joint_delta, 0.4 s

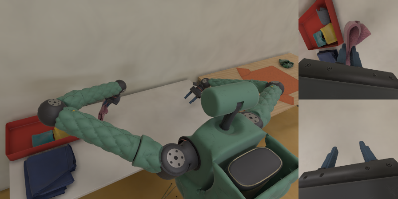R joints 87 75 -108 104 136 -55 -86, 676 -399 917, 0 74 -67, 100 0 0, 60. L joints 111 49 -120 116 71 -88 35, 751 312 1041, 26 43 -87, -46 -73 -50, 12. Torso joints 705. Base. Camera -257 600 1990, 64 -41 -65, -48 -88 9

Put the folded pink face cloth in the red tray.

R501500500500500499500500 L517567483490460556357494 T499 B500500500
